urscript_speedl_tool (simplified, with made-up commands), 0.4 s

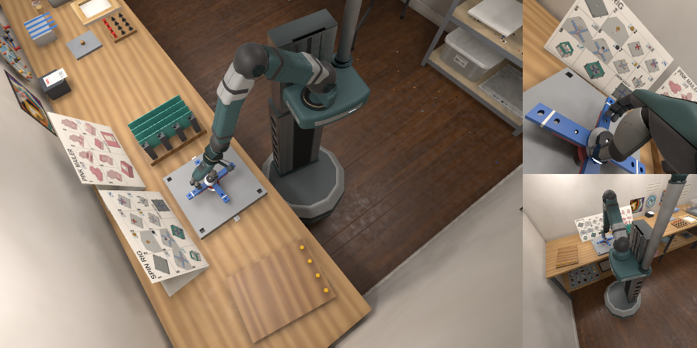R -323 1196 526, 0 100 0, -88 0 -47, 57, tips 17 10 124, 24 82 126, 6 81 125. Base. Camera 2100, -7 90 42, 100 8 0

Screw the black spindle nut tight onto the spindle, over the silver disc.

speedl(in_tool([0.000, -0.020, -0.051, -0.02, -0.07, -0.11]), a=5)
rq_move(170)
set_thumb([0.001, 0.040, -0.005])
set_index([0.000, -0.024, -0.002])
set_middle([0.000, -0.023, -0.002])
set_base([0.000, 0.000, 0.000])
